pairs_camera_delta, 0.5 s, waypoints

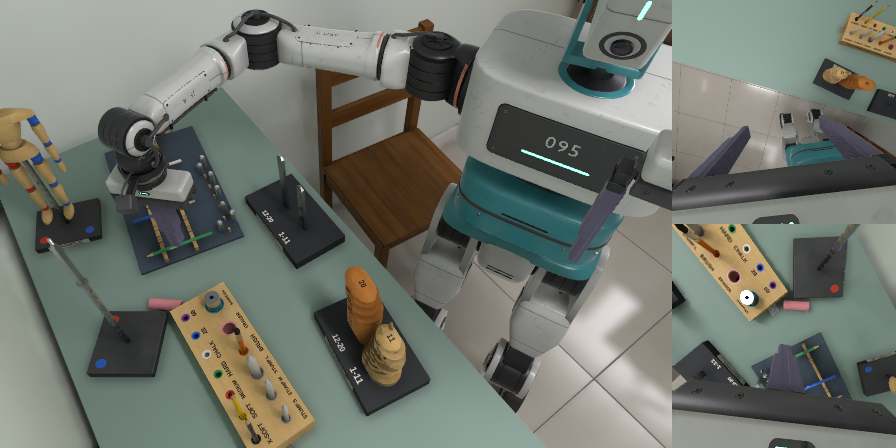R -298 26 942, 3 62 79, -98 -12 13, 0. L 330 56 543, 0 60 80, -86 -41 31, 128. Base. Camera 884, 0 -60 -80

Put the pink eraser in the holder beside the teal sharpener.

R: position x=-28 y=+79 z=-4 rotation rx=-13.3 ry=-5.5 rz=-1.6 grip=+59 | L: position x=+0 y=+0 z=+0 | base forward=+0 left=+0 turn_left=+0.0
